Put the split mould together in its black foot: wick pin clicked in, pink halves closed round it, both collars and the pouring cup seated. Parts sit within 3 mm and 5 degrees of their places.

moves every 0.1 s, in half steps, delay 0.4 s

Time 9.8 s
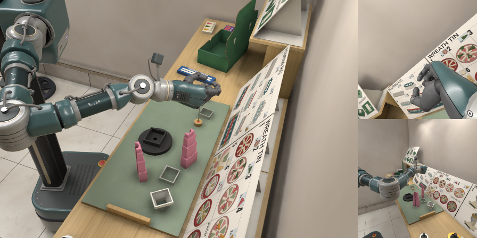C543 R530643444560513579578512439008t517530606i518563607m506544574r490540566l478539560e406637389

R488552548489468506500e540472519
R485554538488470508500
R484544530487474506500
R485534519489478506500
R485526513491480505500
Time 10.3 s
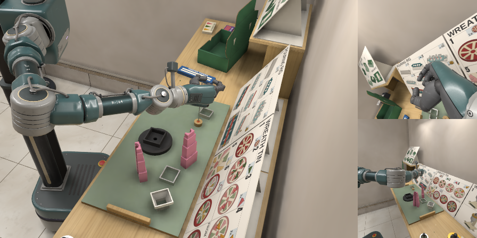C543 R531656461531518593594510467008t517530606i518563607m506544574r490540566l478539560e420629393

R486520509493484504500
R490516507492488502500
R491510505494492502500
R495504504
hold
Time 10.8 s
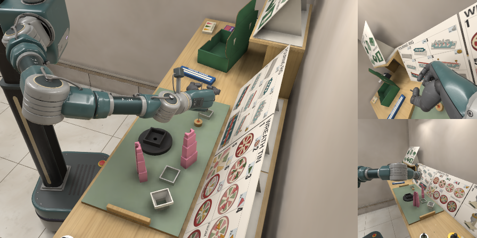C543 R527667467510528596598513486008t517530606i518563607m506544574r490540566l478539560e427623397

hold
hold
hold
R496500501
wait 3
R498502507506502500500
R499504509513502500500
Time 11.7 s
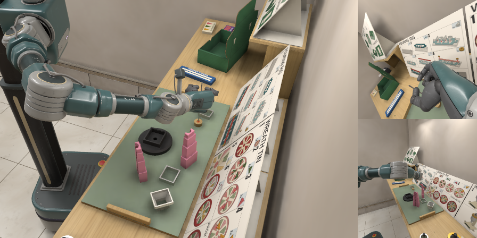C543 R525669468505531595599514491008t517530606i518563607m506544574r490540566l478539560e428622398

R499508511518502498500
R499506511520504498500
R498508513521504500500
R498506513519504500500e504532501
R500508515518504498500
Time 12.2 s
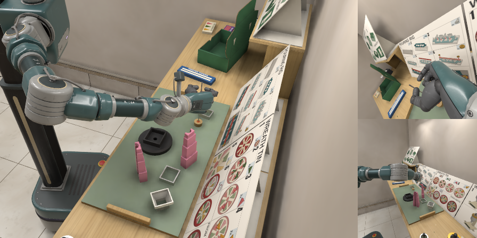C543 R525670468506525597599514491008t517530606i518563607m506544574r490540566l478539560e428624398

R500508515518504498500
R500508519516502499500
R500504525515502500500
R498502528
R497502524
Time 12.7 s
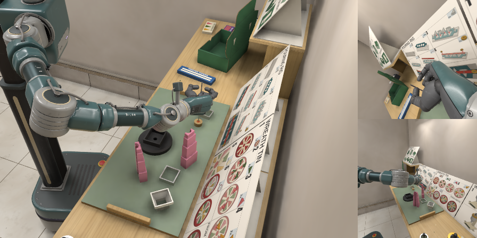C543 R526671471509508599598514490008t517530606i518563607m506544574r490540566l478539560e428634397

R499498515
R498498507
hold
hold
hold
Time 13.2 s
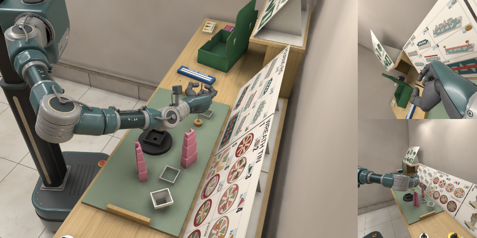C543 R526672476510500599598515490008t517530606i518563607m506544574r490540566l478539560e430640398

R500496500501500497500t500503500i500498500
R501494497t500505500i500496500
Ri500496500
R498498501502498499500t500503500i500495500
Rt500502500i500495500
R497498503500500500500i500495500
Rt500502500i500495500
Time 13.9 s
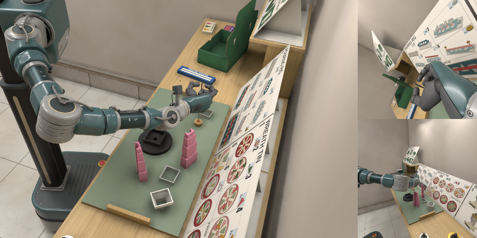C543 R527671476511500599598514490005t517532606i518561607m506544574r490540566l478539560e430640399

Rt500502500i500495500
Rt500503500
Rt500503500i500498500
Rt501504498i501495497
R499500503t502514490i503486489m500500498r500501498l501500498
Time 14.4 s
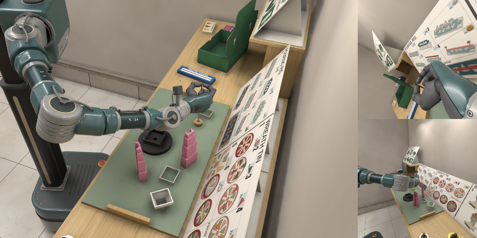C543 R527671476510499599599514490000t517536606i519554608m506544574r490540566l478539560e430640399

Rt504522483i506478481m500500497r500500497
Rm500500497r500500497l501501497
R499496503t504522484i506477481m500500497r500500497
R498486501t504523484i506477480m500500497r500500497l501500498
R496472501t504523483i506477479m500500497r500500497l500500498
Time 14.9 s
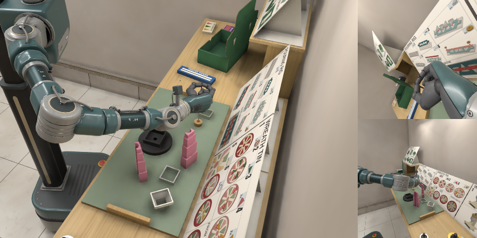C543 R527671476510499599599514490000t518539606i519552608m506544573r490540566l478539559e430640399

R496462501t504524482i506477478m500500497r500500497l500500498
R497460503
R499462503t504524481i506476477m500500497r500501497l500501498
R499468503
R497480503m500500497l500501498
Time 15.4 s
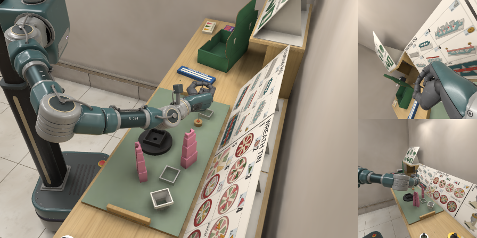C543 R527670476510499599599514490000t517540606i519551609m507544569r490540561l479540556e430639398

hold
Rm500501498r500501499l500501498
hold
R496498501
R485496492499492498500r499501499
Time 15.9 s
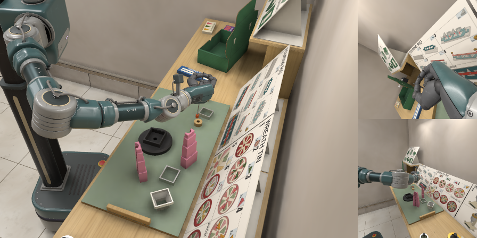C543 R527661476510499599599514490000t517540606i519551608m507544564r490541557l478541552e429635397

R469494482501484497500
R452492469501476497500
R437492461502468499500
R429490455502464499500t504523483i505478480r500501500
R427490456502462499500t504520485i505480483m500500501l500500501
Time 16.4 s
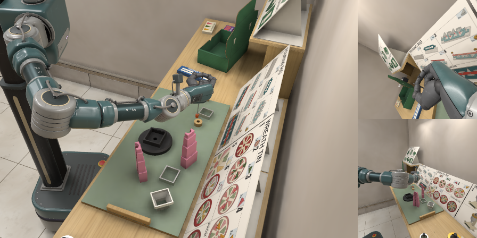C543 R526661475508499600599514492000t517540606i519551608m507545563r490542556l478542551e428634397

R427490456501460497500t503518488i504482486r500500501
R427490456501460497500t503515490i504484488m500500502
R427490454502460499500t502512492i503487490m500500502r500499502l501499502
R427490456504462499500t502509494i502489492m500499503r500499502
R433496460503464497500t502506496i502492494m500499503r500499503l501499502
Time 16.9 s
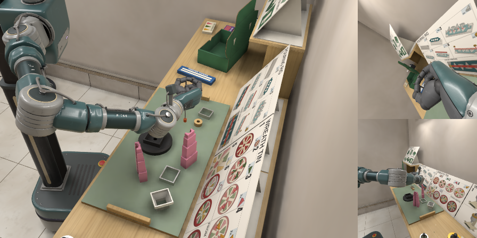C543 R509659466482497598597513518000t517540606i519551608m507545563r490543556l478542551e422630394

R444506468501470497500t501503498i501495496m500499503l501499502
R465520482502480499500i501496497m500500503r500499503l501499503e510502505
R484530495t501503499m500500503e517504507
R496532501r500500502
R499526503m500500502l500500501
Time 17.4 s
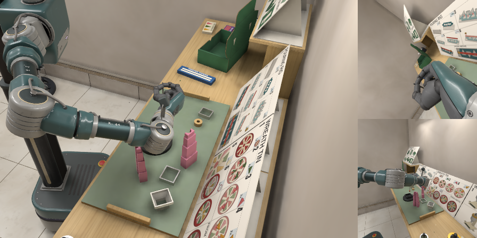C543 R490657454451496587587511549000t517539606i520551608m507544566r490542559l478541553e418629392

R497516503
hold
hold
hold
R499500503501500502500
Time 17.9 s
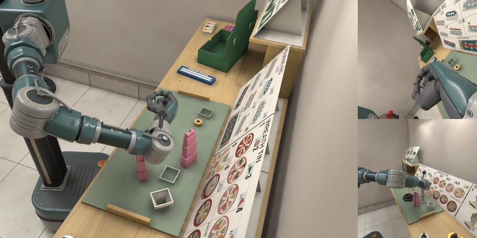C543 R486664451444495583582511556000t518539606i520551608m507544570r490541562l479540556e420631393

hold
R497502503503500503500
R496502501503500503500
hold
hold
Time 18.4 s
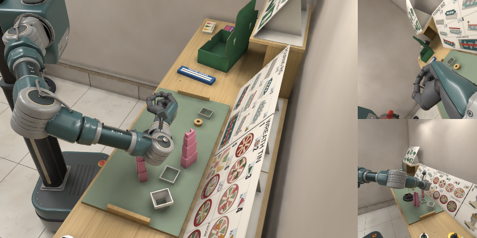C543 R485665451444494583582511556000t518539606i520551608m507544571r490541563l479540557e420631393

hold
R497502503
R499506503
R499510503
R499510503
R497510503
R497508503
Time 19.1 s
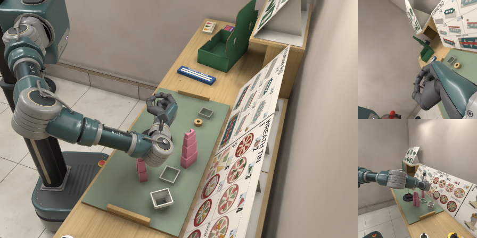C543 R485665451444492582582511557000t518539606i520551608m507544571r490541563l479540557e421631393

R497506503
hold
hold
R499508503
R497514503
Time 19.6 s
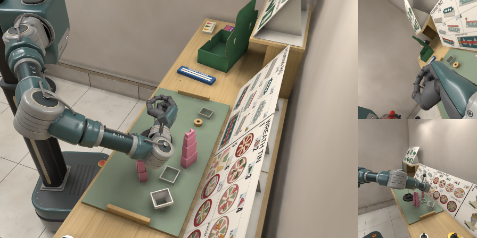C543 R485668451444492582582511557000t518539606i520551608m507544571r490541563l479540557e422632394

R496518501
R498520501
R498524501
R498528501
hold
Rt499505498i500494496
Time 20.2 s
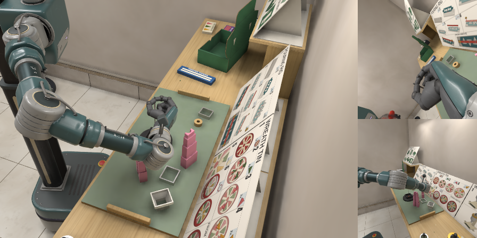C543 R485669451444492582582511557000t519538606i520551608m507544571r490541563l479540557e422633394

hold
Rt500506497i501493495m500500499
hold
R499500503t501507496i502492494r500500499
R499496503
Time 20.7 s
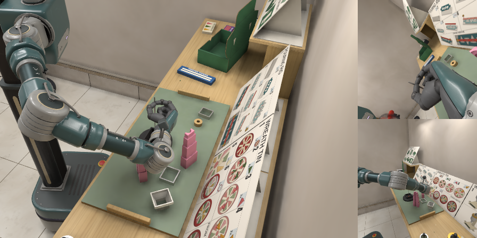C543 R486672451444492582582511557000t519538607i520552608m507544571r490541563l479540557e424634395

Rt500509495i501491493m500500499l500500499
hold
Rt501510495i502489492
hold
Rt501508496i501491494
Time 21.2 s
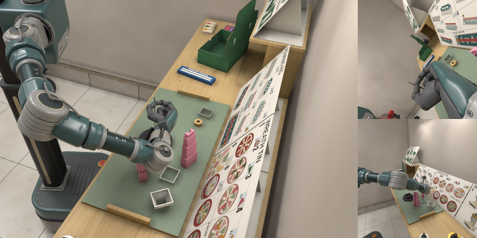C543 R486672451444492582582511557000t518538606i519552608m507544570r490541562l479540557e424634395

Rt500503499i500497498
Rt500499500i500501500
Rt500498500
Rt500497500i500502500
Rt500496500i500506500m500500501r500500501l500500501
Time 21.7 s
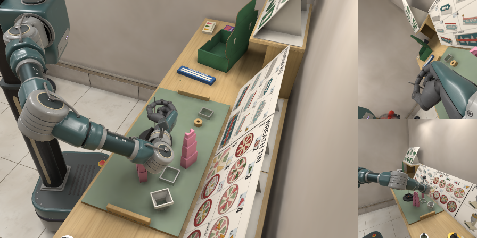C543 R486672451444492582582511557000t518538607i519552608m507544569r490541562l478540556e423634395

Rt500494501i499509500m500500503r500500502l500500502
Rt500496500m500500504r500499503
Rt499499500i498504500r500500502l501500502
Rm500500502r500500502
hold
Rl500500501
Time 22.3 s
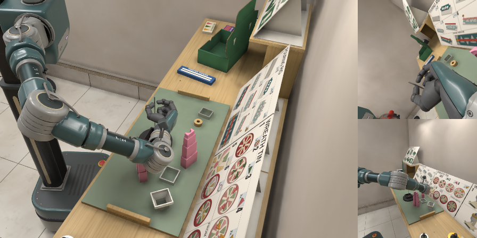C543 R486672451444492582582511557004t518532607i519559608m507543571r490541563l478540557e423634395

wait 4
R510498484499498498500
R520496471496498495500
R518488477488494487500
R506478498479490479500
R499468511474488472500
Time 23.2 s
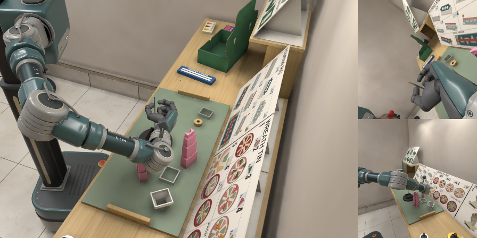C543 R486672451444492582582511557005t517532607i518562608m507543574r490541565l478540559e423634395

R496468514474488471500
R494468514474488471500
R494470514474488471500
R495470516474488471500
R495470516476488470500
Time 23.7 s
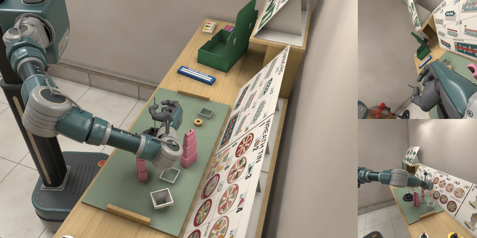C543 R489669447439510579579508560005t517532607i518562608m507543574r490541565l478540559e426631396

R495472516478488469500e494472500
R494476514481488468500e494474500
R494482514483486466500
R493486513485486465500
R493488511489486466500
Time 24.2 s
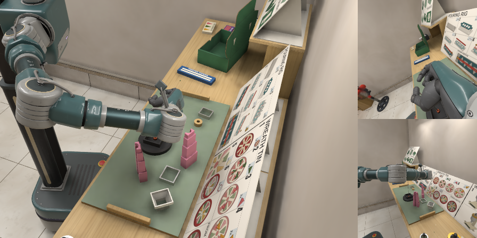C543 R488664450438542566574503567005t517532607i518562608m507543574r490541565l478540559e423624395

R493490511491486465500
R493492511493486464500
R493494511495488466500
R493494511497488465500
R493494511497488465500
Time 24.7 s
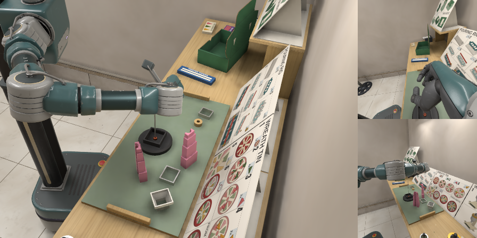C543 R487660452448568551565493576005t517532607i518562608m507543574r490541565l478540559e420619394

R493494511497490465500
R492496509497492465500
R492494509499492465500
R490494509502492466500
R490496509504494467500
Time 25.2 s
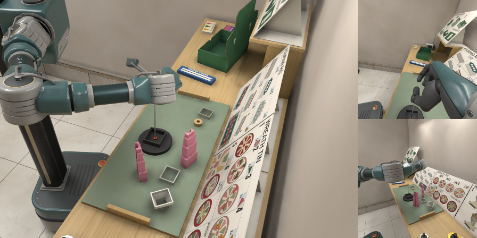C543 R487660454466584543552478583005t517532607i518562608m507543574r490541565l478540559e416620392

R492498507504494467500
R492498507504496467500
R492498507505496469500
R494498506507498475500
R495498506505498484500
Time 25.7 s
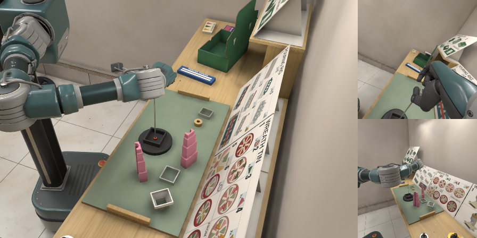C543 R486659456490591541537465586005t517532607i518562608m507543574r490541565l478540559e409623390

R497498505501498491500
hold
hold
hold
Rt504502501i500503502m499500502
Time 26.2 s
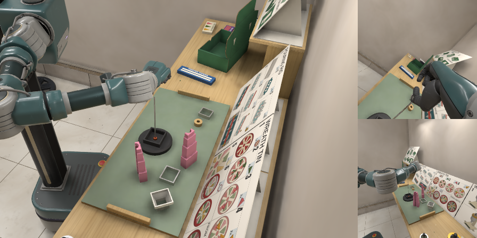C543 R486659457510589545525454585005t517532607i518562608m507543574r490541565l478540559e403626388

Rt524513502i498517509m499500514r500499507l500500501
Rt541530495i501552507m497529546r499507532l500500517
Rt542545482i503569492m497581544r494547553l492521541
Rt522552470i509558480m499601514r494592533l483564536
Rt500544470i509530481m501576485r494591501l479576511
Ri506512489r496554482l488560485
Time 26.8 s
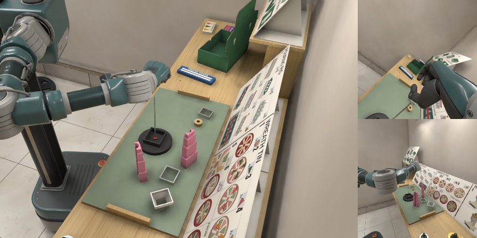C543 R486659457511589545524454585004t532539609i516573615m506543584r490539570l478539560e403627388

Rm500511491r499516489
Rt494505497m500506494r499509491l501509492
R497510503m500505495l501503497
R497530503t497501500
R496550501t498500502m500501499
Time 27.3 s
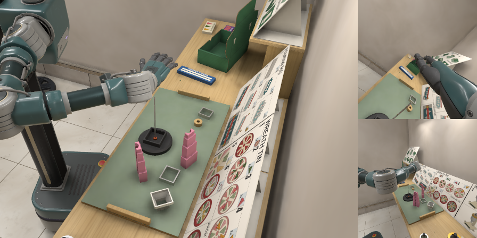C543 R486659457511589545524454585029t560601575i526643598m504648607r483638604l459618590e403627388

R498560501t500500501
R498566501502500499500
R497568503e509506503
R497560503e509504501
R497544503e507502502
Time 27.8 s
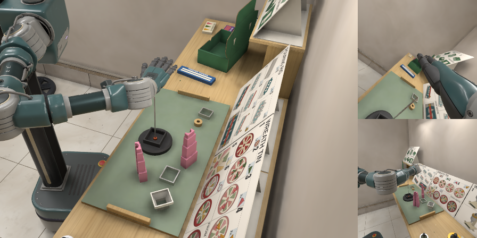C543 R486666457511589545524454585030t556604574i526644597m504654602r482645597l460623586e403628388

R499530503
R499520503
R499516503
R496514501
R496514501
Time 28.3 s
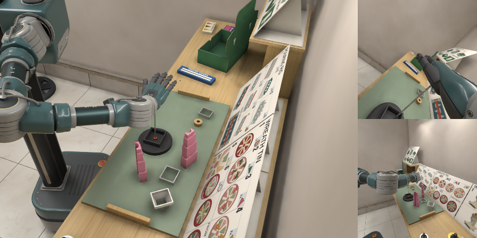C543 R486680457511588546524453585029t556604574i526644597m504653602r482645597l460623585e405629388

R498516501
R499518503
R499524503
R499522503
R496514501
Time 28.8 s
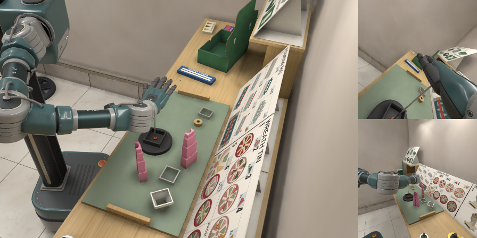C543 R486684457512588546524453585029t556604574i526644597m504653602r482645597l460623585e406630388

hold
hold
hold
R497510503
R497512503
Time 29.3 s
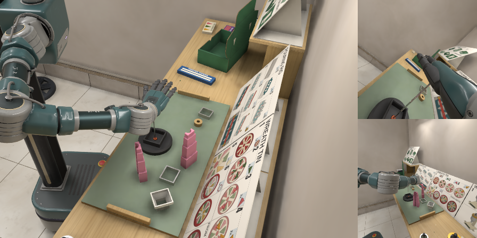C543 R486686457512589545524453585029t556604574i526644597m504653602r482645597l460623585e407630389

R497518503
R497520503
hold
R496520501503500501500
hold
hold
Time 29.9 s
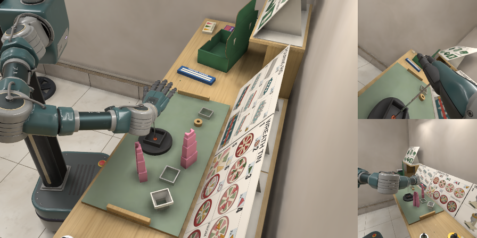C543 R486687457512588545524453585029t556604574i526644597m504653602r482645597l460623585e407630389

R497500503503500501500
R497484503
R497474503
R497464503
R495452504
R497438503
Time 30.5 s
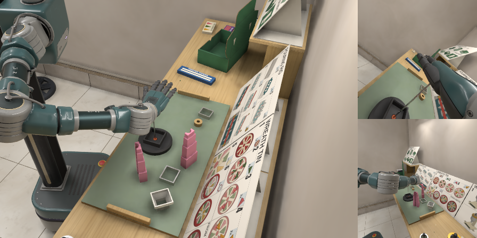C543 R486687457511589544524454586029t556604574i526644597m504653602r482645597l460623585e406630389

R497422503
R499414503
R499410503
R499412503
R497426503
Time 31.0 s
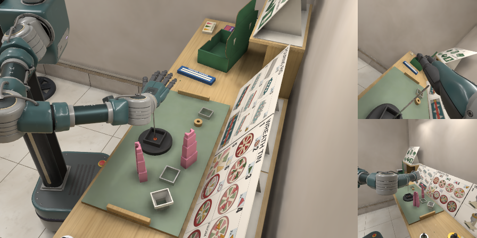C543 R486675457511588546524453585029t556604574i526644597m504653602r482645597l460623585e404629388

R497446503
R499470503
hold
hold
hold
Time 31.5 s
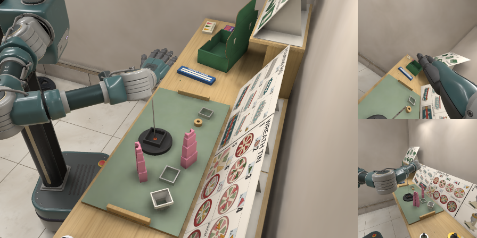C543 R486655457511588545524453585029t556604574i526644597m504653602r482645597l460623585e402627388

hold
Rt509494503i498495506m500493507r500498502
Rt522471518i494484516m499455524r501479516l500494506
Rt516442536i491472522m500409509r504427519l505461519
Rt485418546i491469520m502405470r507402485l515426503
Rt441411532i495477512m503440449r506425455l517427469
Rr503468451l505458458
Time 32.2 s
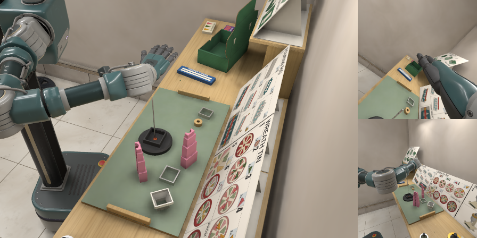C543 R486653457511588546524453585029t558603575i526643598m504652604r482645598l460623585e402626388

Rt465467500r501495475l506490471
Rt487489497l504500491
Rl502500496
Rl501500498
hold
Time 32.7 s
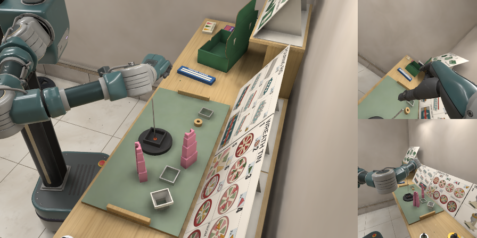C543 R486653457511588546524453585061t528499626i515607623m506544578r489541574l475539570e402626388

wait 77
R497502503
R495514506
R494526508
R496532508
R497528505e498496501
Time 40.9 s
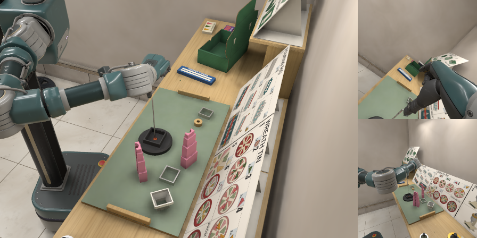C543 R486653457511588546524453585072t515488623i515606624m506544575r490540566l478539560e402626388

R501520504e503492501
R506508505e504496501
R508504504
R508500504
R506498505
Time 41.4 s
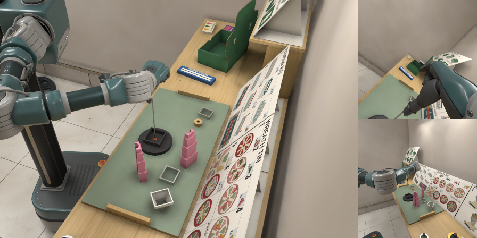C543 R485659458511588546524453585072t515488623i515606624m506544575r490540566l478539560e402627388

R506498506
hold
hold
hold
hold
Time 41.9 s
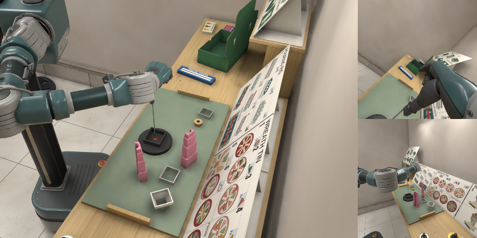C543 R488660459511588546524453585072t515488623i515606624m506544575r490540566l478539560e404626388

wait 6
R492488501
R487476500
R487462500
R492460501
R496472501
hold
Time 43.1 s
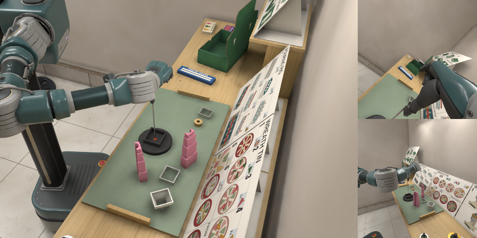C543 R488659459511588546524453585072t515488623i515606624m506544575r490540566l478539560e405625388

hold
hold
hold
hold
hold
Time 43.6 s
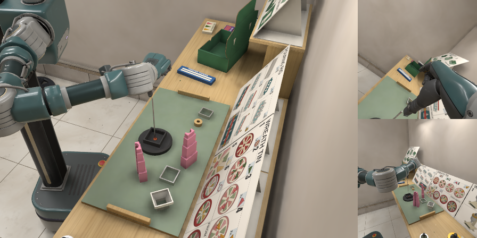C543 R487652458511588546524453585072t515488623i515606624m506544575r490540566l478539560e403625388

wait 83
R490510509
R484524516
R485530513
R492528507
R499520504
R504512505
R506504505
R508502504
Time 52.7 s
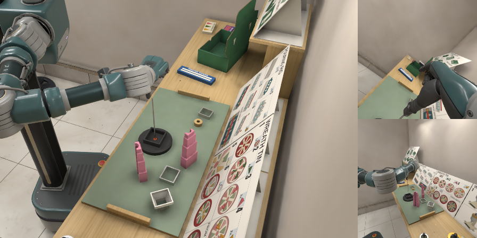C543 R485656460511588546524453585072t515488623i515606624m506544575r490540566l478539560e402626388

R508500504
R508498504
hold
hold
hold
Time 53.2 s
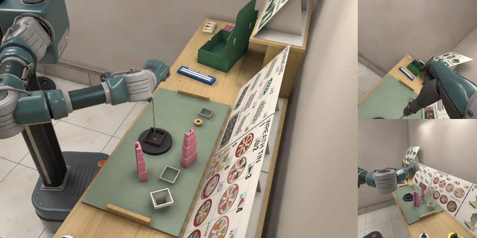C543 R486660461511588546524453585072t515488623i515606624m506544575r490540566l478539560e403626388

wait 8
R492488502
R487476500
R487464500
R492460501
R497472503
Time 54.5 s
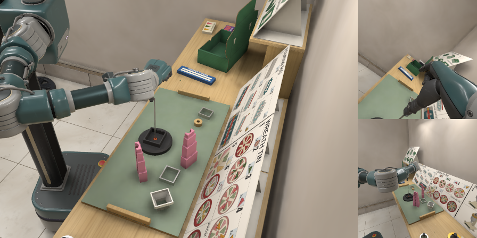C543 R487660461511588546524453585072t515488623i515606624m506544575r490540566l478539560e405626388

R497488503
hold
hold
hold
hold
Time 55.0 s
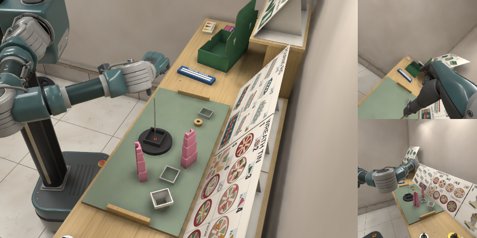C543 R485652460512588546524453585072t515488623i515606624m506544575r490540566l478539560e403625388

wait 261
R496506487497494503500t500502501i500491502
R495514470492486507500t500508502i500486502
R494526449485478513500t500512501i500484501
R493532439482472516500t500513501i500488500
R493530444483474514500t500509500i500496500e530486509
R494522456487480511500i500495500e528484510
R492518463488484508500t500503498
